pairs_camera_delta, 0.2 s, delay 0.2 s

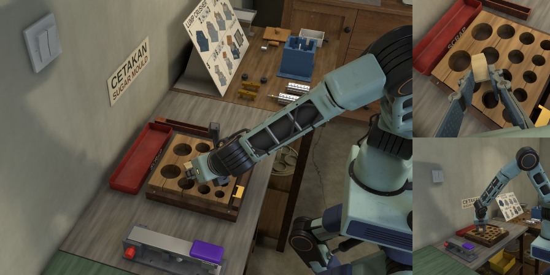R -26 89 1115, -32 18 93, 88 -31 36, 29. Base. Camera 881, 3 -76 -65

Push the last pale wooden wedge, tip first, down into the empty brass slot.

position x=+28 y=-10 z=-19 rotation rx=-14.5 ry=+11.0 rz=-25.7 grip=-9 | base forward=+0 left=+0 turn_left=+0.0
